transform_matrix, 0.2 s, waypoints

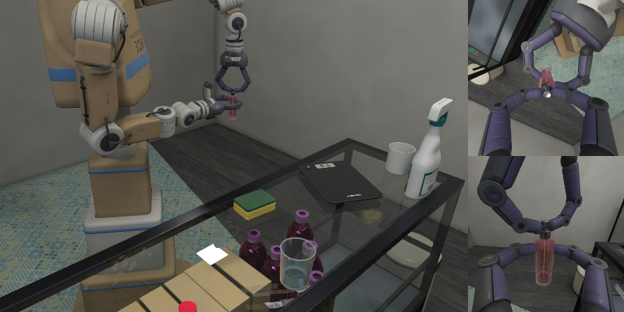R 403 69 140, 80 60 -1, 60 -80 0, 23, tips 0 -22 130, 0 17 130. L 398 68 166, 0 1 -100, -94 35 0, 10, tips 0 15 130, 0 -12 130. Camera 170 -1243 585, 16 88 -45, 99 -17 2
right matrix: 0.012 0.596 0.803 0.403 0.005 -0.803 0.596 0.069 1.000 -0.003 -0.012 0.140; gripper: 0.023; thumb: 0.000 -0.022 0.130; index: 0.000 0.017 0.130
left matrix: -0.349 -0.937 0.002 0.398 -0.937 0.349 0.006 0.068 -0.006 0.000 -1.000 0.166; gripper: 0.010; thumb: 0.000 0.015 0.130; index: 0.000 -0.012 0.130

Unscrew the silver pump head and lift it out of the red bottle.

right matrix: 0.011 0.591 0.807 0.403 0.008 -0.807 0.591 0.069 1.000 -0.001 -0.014 0.142; gripper: 0.008; thumb: 0.000 -0.003 0.118; index: 0.000 -0.012 0.109
left matrix: -0.182 -0.983 0.001 0.397 -0.983 0.182 0.005 0.067 -0.005 0.000 -1.000 0.163; gripper: 0.000; thumb: 0.000 -0.004 0.116; index: 0.000 0.016 0.108
